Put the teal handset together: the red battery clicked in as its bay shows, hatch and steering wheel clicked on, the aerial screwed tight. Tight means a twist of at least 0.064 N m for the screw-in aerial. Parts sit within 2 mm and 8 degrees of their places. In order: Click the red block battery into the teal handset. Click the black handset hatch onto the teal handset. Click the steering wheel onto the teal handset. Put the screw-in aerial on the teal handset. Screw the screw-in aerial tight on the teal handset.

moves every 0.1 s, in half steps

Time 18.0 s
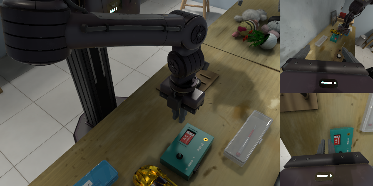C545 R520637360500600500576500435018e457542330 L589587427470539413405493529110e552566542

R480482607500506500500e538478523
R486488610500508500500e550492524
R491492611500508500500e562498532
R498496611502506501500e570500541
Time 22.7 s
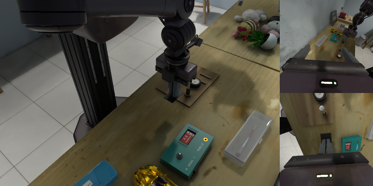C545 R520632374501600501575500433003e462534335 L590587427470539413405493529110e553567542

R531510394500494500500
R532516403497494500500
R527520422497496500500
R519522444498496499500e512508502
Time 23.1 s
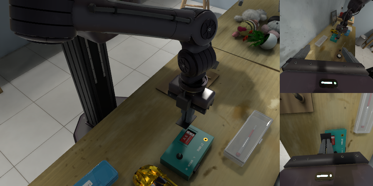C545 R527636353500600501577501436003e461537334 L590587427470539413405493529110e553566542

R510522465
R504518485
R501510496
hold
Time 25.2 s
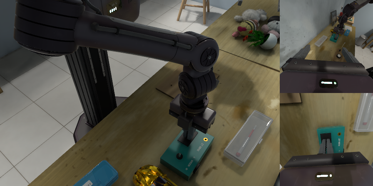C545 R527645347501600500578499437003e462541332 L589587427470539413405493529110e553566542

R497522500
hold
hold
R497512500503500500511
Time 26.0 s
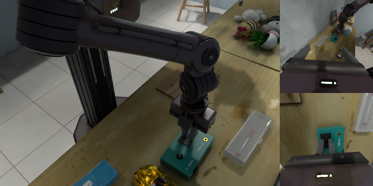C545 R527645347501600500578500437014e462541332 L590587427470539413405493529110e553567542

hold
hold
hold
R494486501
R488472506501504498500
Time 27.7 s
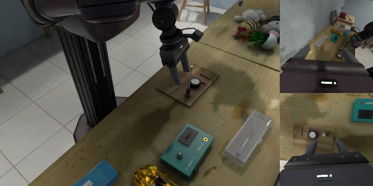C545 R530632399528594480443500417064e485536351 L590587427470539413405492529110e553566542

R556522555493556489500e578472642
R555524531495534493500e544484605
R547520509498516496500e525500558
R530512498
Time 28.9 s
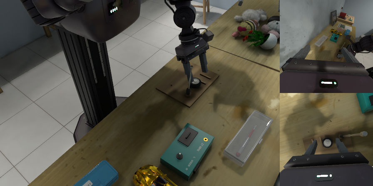C545 R544641406525591468422500438064e499534375 L590587427470539413405493529110e553566542

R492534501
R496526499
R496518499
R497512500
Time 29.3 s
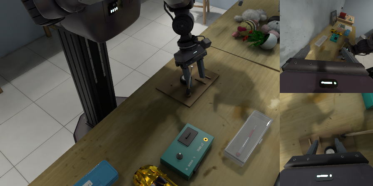C545 R544647406525591468422500438057e500538376 L590587427470539413405493529110e553566542

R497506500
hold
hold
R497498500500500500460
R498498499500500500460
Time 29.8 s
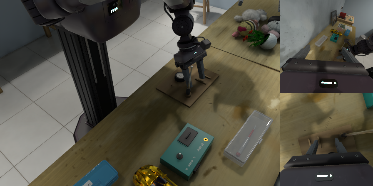C545 R544648406525591468422500438057e501539376 L590587427470539413405493529110e553566542

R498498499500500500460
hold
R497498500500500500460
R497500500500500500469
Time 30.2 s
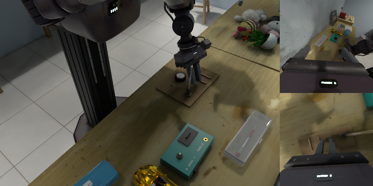C545 R544647406525591468422500438017e501539376 L590587427470539413405493529110e553566542

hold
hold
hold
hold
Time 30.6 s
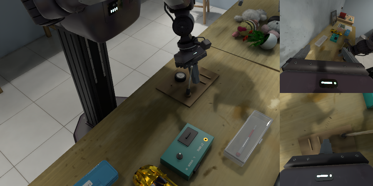C545 R544648406525591468422500438000e501539376 L590587427470539413405493529110e553566542

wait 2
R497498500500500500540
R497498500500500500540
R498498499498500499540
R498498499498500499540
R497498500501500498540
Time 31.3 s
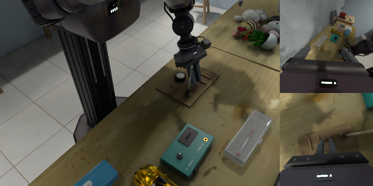C545 R544648406525591468422500438024e501539377 L590587427470539413405493529110e553566542

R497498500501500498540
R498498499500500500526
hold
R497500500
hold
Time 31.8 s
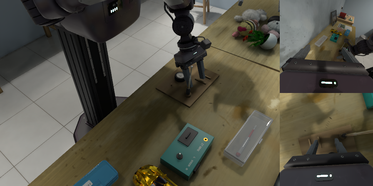C545 R544648406525591468422500438057e501539376 L590587427470539413405493529110e553566542

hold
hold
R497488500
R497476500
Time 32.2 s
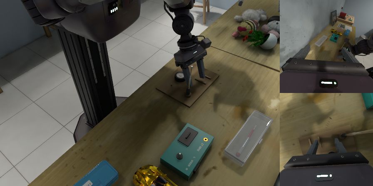C545 R544646407525591468422500438057e501538376 L590587427470539413405492529110e553566542

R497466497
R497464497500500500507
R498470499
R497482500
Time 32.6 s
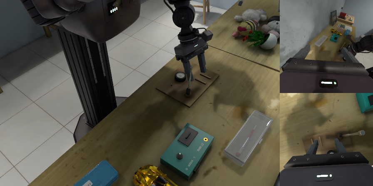C545 R544639406525591468422500438057e499535375 L590587427470539413405493529110e553566542

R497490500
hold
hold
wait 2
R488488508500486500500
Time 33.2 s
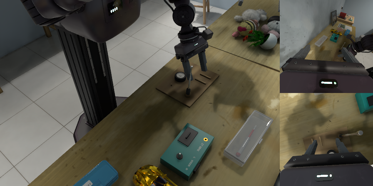C545 R544639406525591468422500438064e498534375 L590587427470539413405492529110e553566542

R476478517500470500500
R464482525502456501500e480474484
R457494532502448501500e481478482
R459504529502452501500e487490482
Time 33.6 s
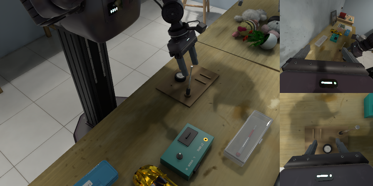C545 R537636412533592478445500417064e494529371 L590587427470539413405493529110e553567542

R466510524502460501500
R477514515502476501500
R488512508500490500500
R495508503
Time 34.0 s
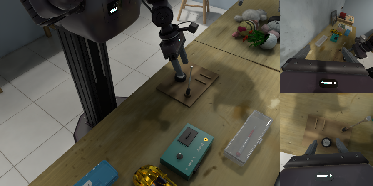C545 R532638415536592485463500407064e494529369 L590587427470539413405492529110e553567542

R497502500
hold
hold
hold
R497516500500500500493
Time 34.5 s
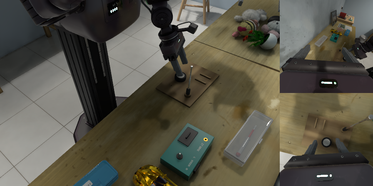C545 R532639416536592485463500407064e494529369 L590587427470539413405493529110e553566542

R497532500
R497532500
R499524502
R498518499
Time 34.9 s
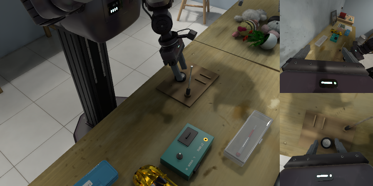C545 R532646416536592485463500407057e497534371 L590587427470539413405492529110e553566542

R497514500
hold
hold
R498498499500500500460
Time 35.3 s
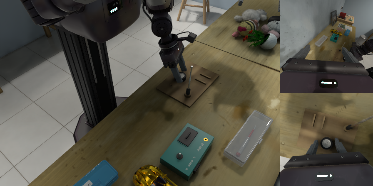C545 R532648416536592485463500407057e497535371 L590587427470539413405493529110e553566542

R497498497500500500460
R497500500500500500460
R497500500
hold
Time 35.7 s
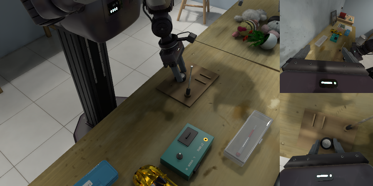C545 R532648416536592485463500407044e497535371 L590587427470539413405493529110e553566542

R497498500501500498460
R497498500501500498490
R497498500500500500490
R497498500500500500490
hold
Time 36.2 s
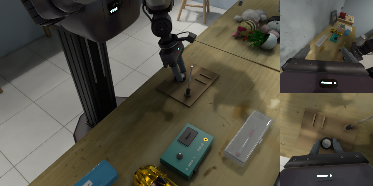C545 R532647416536592486463500407043e497535371 L590587427470539413405493529110e553566542

hold
R498500499
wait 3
R496484499
R493470497
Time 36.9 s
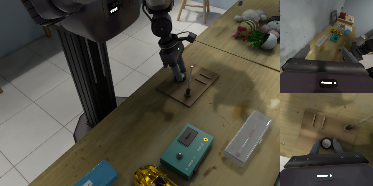C545 R532646416536592486463500407043e497534370 L590587427470539413405492529110e553566542

R481458485
R468448469500504500500e464460468
R465448438500508500500e444458445
R469454408500508500500e425466424
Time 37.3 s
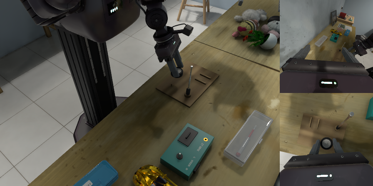C545 R527636408536592485460500408043e488526362 L590587427470539413405493529110e553566542

R475466393500510500500e413476417
R479474388499510502500e409488422
R485482388499510502500e408498429
R488486388500510500500e408506436
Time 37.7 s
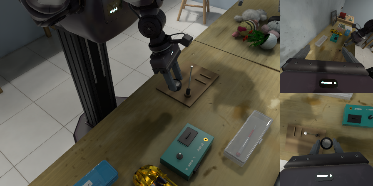C545 R522630384534592482454500411043e467523345 L590587427470539413405493529110e553567542

R490492387500510500500e408522439
R491496383498512499500e409548437
R491500383498512499500e414566441
R495504385500510500500e421556457
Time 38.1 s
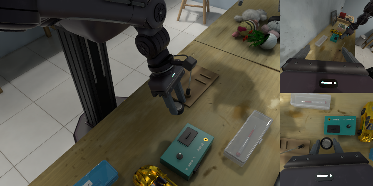C545 R521629358533592480446501416043e446532331 L590587427470539413405493529110e553566542

R494510390500510500500e436554471
R495516398498508499500e451546481
R496520415497506500500e467536487
R499522435500506500500e485536490
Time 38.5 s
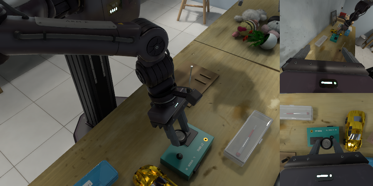C545 R520633335531592477441500419043e434542326 L590587427470539413405493529110e553566542

R499520463e491530492
R498516483
R498508496498500499500
hold
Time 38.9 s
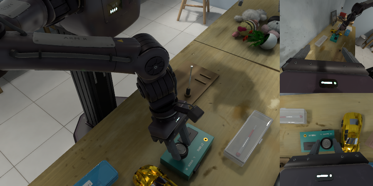C545 R520637330531592477440500420043e432546325 L590587427470539413405492529110e553566542

hold
hold
hold
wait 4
R500502497
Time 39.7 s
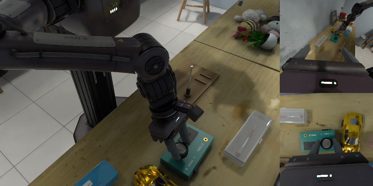C545 R520637330531592477440500420043e432546325 L590587427470539413405493529110e553566542

R500506497498500499500
R498508499
R499508502
R499506502
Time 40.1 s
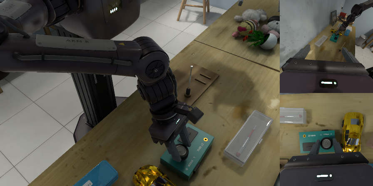C545 R521639330532592476440500420043e433547325 L590587427470539413405493529110e553566542

R497506500
hold
R498500499
hold
hold
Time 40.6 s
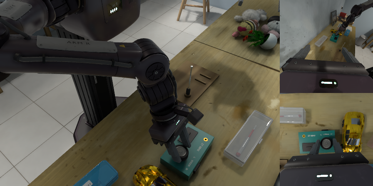C545 R521639330532592476440500420043e433548325 L590587427470539413405493529110e553566542

R497504500
R497508500
R497512500
R497512500
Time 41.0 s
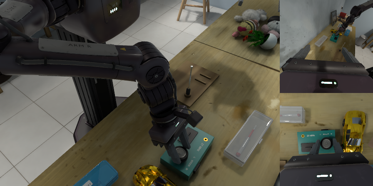C545 R521641330532592476440500420043e433548325 L590587427470539413405493529110e553566542

R497512500
R497518500
R497522500
R497524500
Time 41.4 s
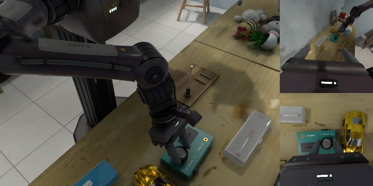C545 R521641330532591475440500420043e433549324 L589587427470539413405493529110e553567542

R497524500
hold
hold
R497512500502500501511
R497502500500500500500
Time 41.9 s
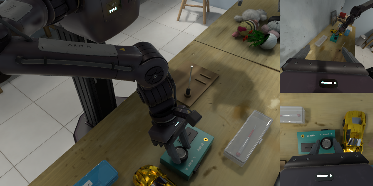C545 R521641330532591475440499420043e434549324 L590587427470539413405493529110e553567542

R497500500
hold
hold
hold
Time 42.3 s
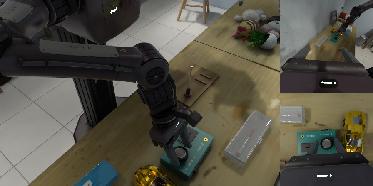C545 R521642330532591475440499420054e433549324 L590587427470539413405493529110e553567542

hold
R498498499
hold
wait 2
R497484500
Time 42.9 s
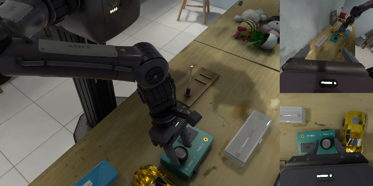C545 R521641330532591475440499420054e433549324 L590587427470539413405493529110e553566542

R499468502
R500446510502496501500e496476505
R502428520503492503500e497466507
R507416539505482507500
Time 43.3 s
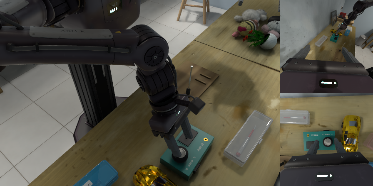C545 R521630332533592477443500418054e431544326 L590587427470539413405493529110e553566542

R511414563506472512482
R518424583506462515500
R520440596507456516500
R520454606507452521500e568452527
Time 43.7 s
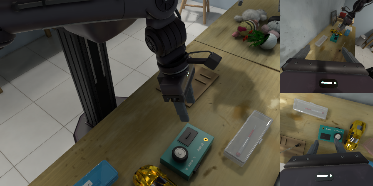C545 R525613349528596490467499406048e438535329 L590587427470539413405492529110e553566542

R521466612505450522500e582452535
R522476613504448521500e587454544
R521488612502448522500e592450558
R519500607501452521500e594460565
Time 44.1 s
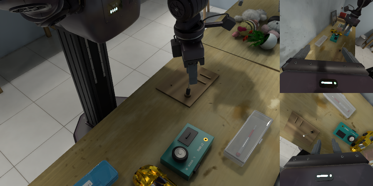C545 R530608373512599500506499400036e457523339 L590587427470539413405493529110e553566542

R518508599499456517500
R515518581499464514500
R509524559498474509500
R504524534499486504500
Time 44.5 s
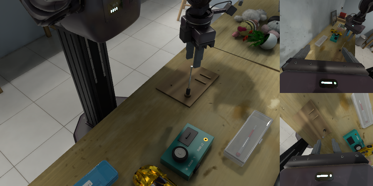C545 R534612392501600500533500406036e474521351 L590587427470539413405492529110e553566542

R500518513
R497510503
hold
hold
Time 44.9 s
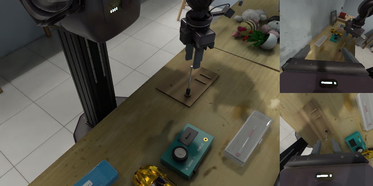C545 R534615394500600500535500406036e476522352 L590587426470539413405493529110e553566542

hold
hold
R498498499
hold
